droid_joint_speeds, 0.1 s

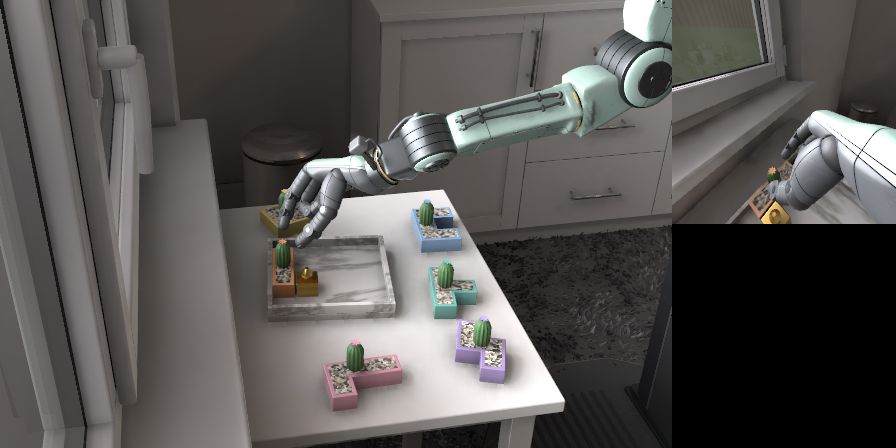R joints -7 4 79 -41 -46 111, 670 -16 102, 60 21 -77, 32 -95 -1, 24, tips 19 26 148, 19 86 150, 8 52 89, -13 49 79. Torso joints 753. Base. Camera 819 1171 851, -15 -84 -53, -98 18 0

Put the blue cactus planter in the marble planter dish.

[-0.15, -0.19, 0.41, -0.06, -0.91, 0.18, 0.78, 0.000, 0.000, 0.000, 0.000, 0.000, 0.000, 0.000, 0.000, 0.000, 0.000, 0.000, 0.000, 0.000, 0.000, 0.000, 0.00]
